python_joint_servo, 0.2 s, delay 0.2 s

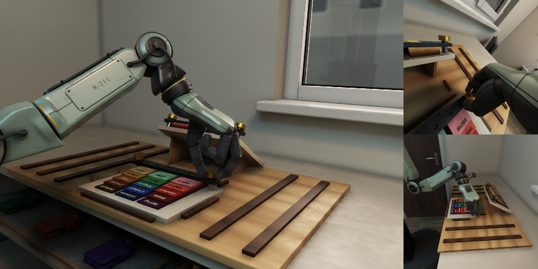R joints 33 10 111 -26 -93 41, 469 -347 71, 1 1 -100, 14 -99 0, 18, tips 20 37 148, 30 76 149, 8 74 149, -13 52 68. Torso joints 640. Camera -167 -533 277, 93 31 -20, 32 -95 3
arm.servo_j([0.581, 0.166, 1.938, -0.459, -1.631, 0.711])
arm.gripper.move(0.018)
arm.move_thumb(0.020, 0.037, 0.148)
arm.move_index(0.030, 0.076, 0.149)
arm.move_middle(0.008, 0.074, 0.149)
arm.move_ring(-0.013, 0.052, 0.068)
torso.move(0.640)

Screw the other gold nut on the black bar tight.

arm.servo_j([0.496, 0.301, 1.751, -0.686, -1.904, 1.219])
arm.gripper.move(0.019)
arm.move_ring(-0.013, 0.051, 0.068)
